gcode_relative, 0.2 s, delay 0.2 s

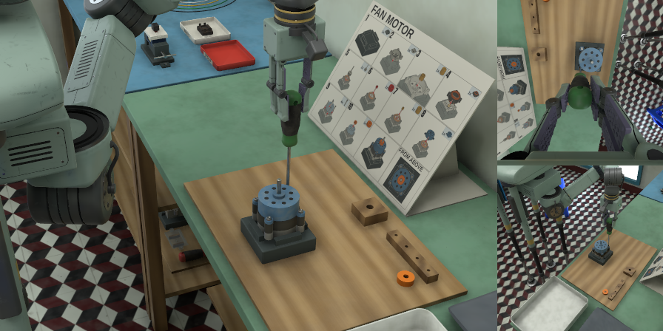R 601 24 274, 0 0 -100, -100 -5 0, 31. Base. Camera 122 -944 864, 32 77 -55, 92 -38 0

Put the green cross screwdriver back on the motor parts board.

G91 G1 X5.1 Y1.7 Z39.5 A0.0 B0.0 C0.0 S22.0
